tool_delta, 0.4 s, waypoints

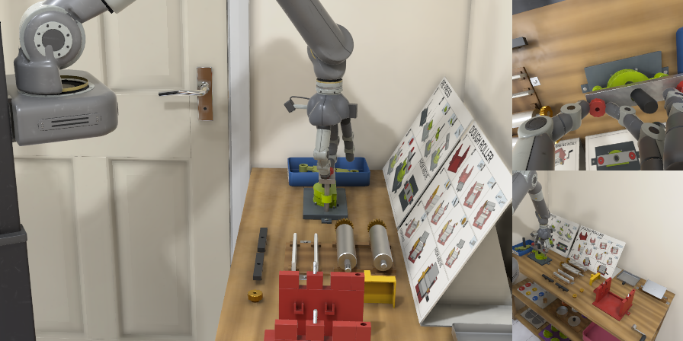R 163 625 1871, 0 100 0, 33 0 94, 22, tips 0 -24 175, 30 104 172, 0 21 178, -30 100 174. Base. Camera 1551, 0 32 95, 100 0 0

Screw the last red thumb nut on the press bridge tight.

R500499500500500604485t500510496i500497501m500483494r500494502 B500500500
